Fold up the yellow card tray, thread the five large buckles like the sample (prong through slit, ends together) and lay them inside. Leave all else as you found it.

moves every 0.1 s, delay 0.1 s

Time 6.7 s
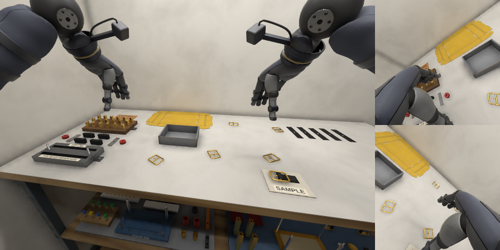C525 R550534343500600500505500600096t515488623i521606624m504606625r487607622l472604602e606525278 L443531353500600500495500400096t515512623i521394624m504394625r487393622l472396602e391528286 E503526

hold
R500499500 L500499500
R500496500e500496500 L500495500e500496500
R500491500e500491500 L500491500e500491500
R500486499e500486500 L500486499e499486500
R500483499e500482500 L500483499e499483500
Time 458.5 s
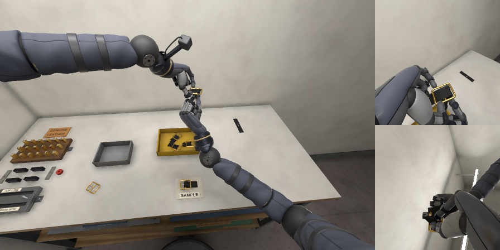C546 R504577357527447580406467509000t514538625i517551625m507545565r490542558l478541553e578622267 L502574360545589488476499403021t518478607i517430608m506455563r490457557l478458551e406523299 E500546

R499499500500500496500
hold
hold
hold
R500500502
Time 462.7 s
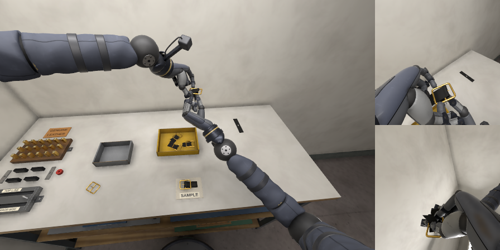C546 R503576358501444583400505504000t514538625i517551625m507545565r490542558l478541553e582622263 L502574360545588488476499403021t518478607i517430608m506455563r490457557l478458551e406523299 E500546

Re500500500
Re500500500
Re500500500 Lt499493498
R500500500
R498500500
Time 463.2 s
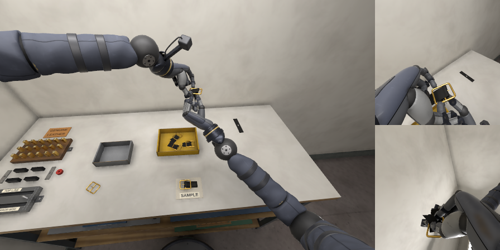C546 R503576359500444583400506504000t514538625i517551625m507545565r490542558l478541553e582622264 L502574360545588488476499403021t518478607i517430608m506455563r490457557l478458551e406523300 E500546

R496500500e499499503
R495501500500500501500e501497505
R496501500500500502500e501497506
R497500500t502508498i501494498m500500501e501498504
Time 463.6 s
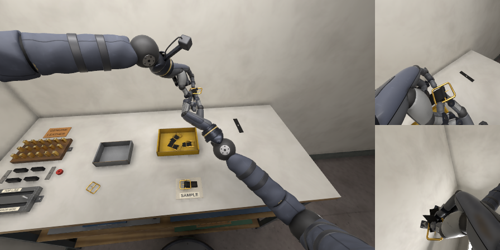C546 R502576359501444583400505504000t514538625i517551625m507545565r490542558l478541553e582621265 L502574360545588488476499403021t517479607i517430608m506455563r490457557l478458551e406523300 E500546

Rt501508498m500499502r500500501l501499501e500499501
R500500500
Rr500500502
Rm500500501l500500501
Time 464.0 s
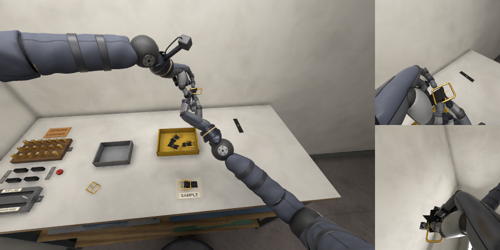C546 R501577359501444583400504504000t514538625i517551626m507544567r490542559l479540554e582621266 L502574360545589488476499403021t517479607i517430608m506455563r490457557l478458551e406523299 E500546

hold
Rt501507498i500494498
R500501500t501502499i500500499m500500502r500499501l501500501
R501501500t501494500i499510501m500500505r500500502l501499503
R502502499t501490499i498517501m499500506r500500502
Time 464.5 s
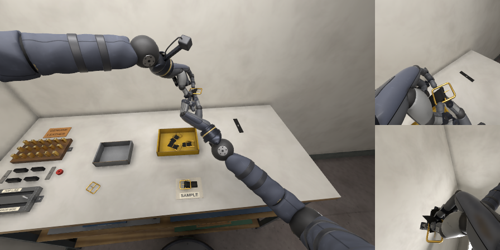C546 R501577359501444583400504504000t514537625i517550625m507544569r490541561l479540555e582621266 L502574360545588488476499403021t517479607i517430608m506455563r490457557l478458551e406523300 E500546

R503504496t501490499i498514499r500500502l500499503
R504507491t500494499i499509498m500500502r500500502
R504510486t500498500i500504499r500500502l500500502
R504514479r500500502
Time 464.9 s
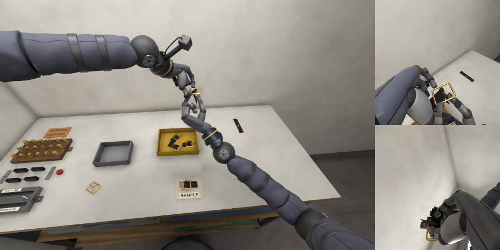C546 R503579356501444583400504504012t515527624i515565625m506544574r490541564l478539559e585620265 L502574360545588488476499403021t517479607i517430608m506455563r490457557l478458551e406523299 E500546

R504516476499501500500
R506511482495502500500r500499501
R509502490493503501500e492513474
R510498493492503501500e501504487
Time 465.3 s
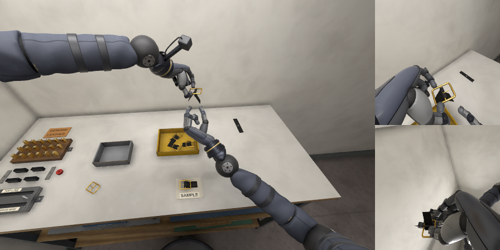C546 R505585348503448585400504506012t515527624i516566625m506544574r490541566l478539560e587623256 L502574360545589488476499403021t517479607i517430608m506455563r490457557l478458551e405523300 E500546

R510499494492503500500
R510500494491504500500
R511501494489504501500e527478516
R516501494483506502500e527475519
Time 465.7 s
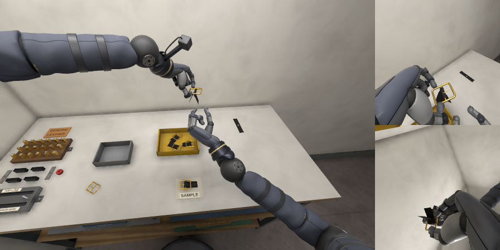C546 R510584345508459591401504510012t515527624i516566625m506544574r490540566l478539560e593620255 L502574360545588488476499403021t517479607i517430608m506455563r490457557l478458551e405523299 E500546

R521501494477509503500e523475520 L499500499500499500500
R522503495473510504500 L498504499500494500500
R521504497472510506500 L496511499500488501500
R520504499473510507500 L492526498500481502500
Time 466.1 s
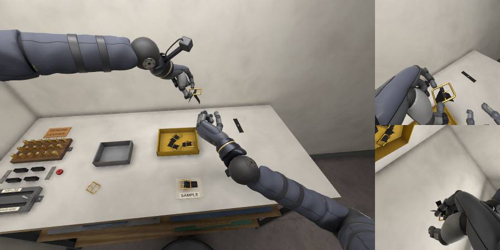C546 R519586344521493597402504522012t515527624i516566625m506544574r490540566l478539560e602610263 L501575360546589491482499402021t517479607i517430608m506455563r490457557l478458551e406522299 E500546

R519504500473510507500 L488540497499476503500
R518504501473510508500 L486548497499474503500
R518504502474511510500 L485551498500474503500t500493497e512515512
R518505504474511511500 L485553498500475503500e516519514
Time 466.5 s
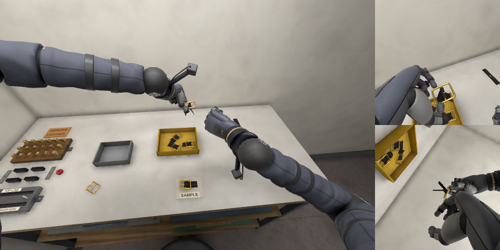C546 R528590344534533588406504534012t515527624i516566625m506544574r490540566l478539560e602605271 L496593360542591506517498401021t517479607i517430608m506455563r490457557l478458551e409522301 E500546

R518505505474510512500 L486553498499476502500t500491497i501511496e517525515
R518504505475510513500 L487553498499477502500t500492497i501510496r500499499l500500499e521531516
R517504505476510513500e501488511 L488553499499477502500t500493497i501509496e518539515
R517505506477510514500e503488509 L489553498499478502500t500492497i502510496e515549513
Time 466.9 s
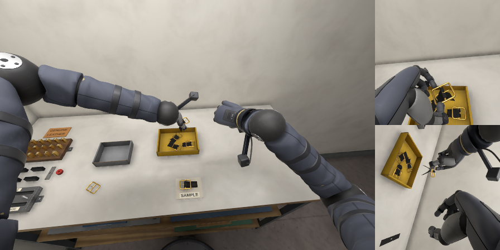C546 R536593345536569563412503547012t515527624i516566625m506544574r490540566l478539560e600602277 L489616359535592518550498413021t517479607i517430608m506455563r490457556l478458551e416533307 E500546

R517505507477511515500 L490552498498479502500t500493497i501509496e512556509
R516505507478510516500 L494543498498483502500
R515504507479510517500 L497531499499488501500
R514505506479510517500 L499515499500494501500
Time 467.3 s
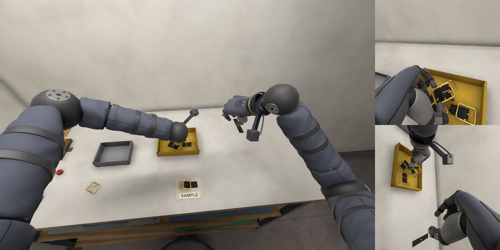C546 R543597346524592531419501559012t515527624i516566625m506544574r490540566l478539560e601598280 L486637359526593525572498431021t518479607i517430608m506455563r490456556l478458550e422554311 E500546

R513504505481510517500 L500504499
R509503504485508515500
R505502503489506511500
R502500502494503506500
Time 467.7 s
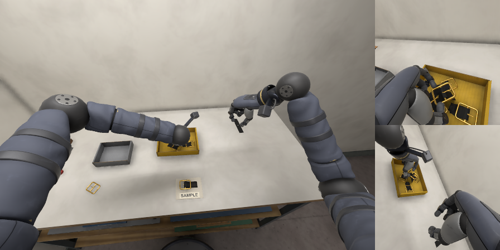C546 R546599347503600503428500569012t515527624i516566625m506544574r490540566l478539560e600599281 L485639359525594526575499433021t518479607i517430608m506455563r490456556l478458550e424557311 E500546

R500500500
hold
hold
hold
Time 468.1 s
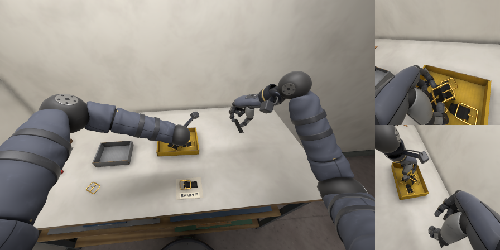C546 R546599348499600500429500570012t515527624i516566625m506544574r490540566l478539560e599599281 L485639359525594525574499433021t518479607i517430608m506455563r490456556l478458550e424557311 E500546

hold
L499500501
hold
hold
L500499500
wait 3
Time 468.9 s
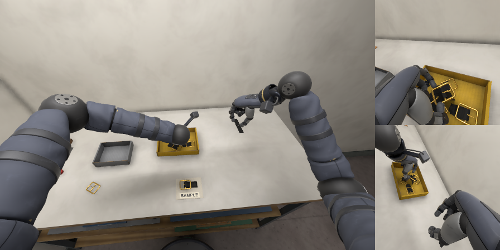C546 R547599348500600500429500570012t515527624i516566625m506544574r490540566l478539560e599599281 L485639359525594525574499433021t518479607i517430608m506455563r490456556l478458550e424557311 E500546

L501500501496502503500
L502499503493503507500
L503498504491504508500e510499502
L503499504491504508500e508506501
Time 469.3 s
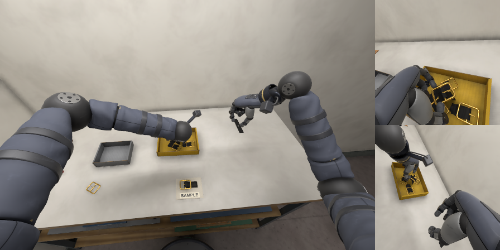C546 R547599348500600500429500570012t515527624i516566625m506544574r490540566l478539560e599599281 L486639360519596518572499431021t518479607i517430608m506455563r490456556l478458550e426556312 E500546

L503500504491504509500
L503499504491504509500
L504499505490502511500
L505500506489500513500
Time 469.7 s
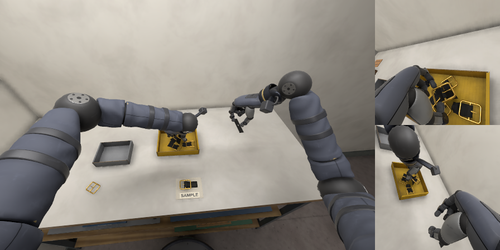C546 R547598347500600500429500570012t515527624i516566625m506544574r490540566l478539560e599599281 L486639361507600503569498427021t518479607i517430608m506455563r490456556l478458550e431557313 E500546

L507500506488500513500
L506500505488500512500
L503500502492500508500
hold
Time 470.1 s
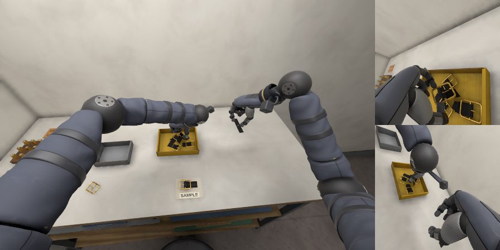C546 R546599347500600500429500570012t515527624i516566625m506544574r490540566l478539560e599599281 L488639363488598486569498428021t518479607i517430608m506455563r490456556l478458550e445559313 E500546

hold
hold
L496503496
L493506493
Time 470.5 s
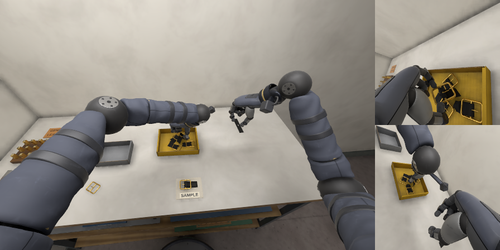C546 R547598348500600500429500570012t515527624i516566625m506544574r490540566l478539560e599599281 L488639363487598485569498428021t518479607i517430608m506455563r490456556l478458550e448559313 E500546

L494507495
L498506499
L504503503
L508501506
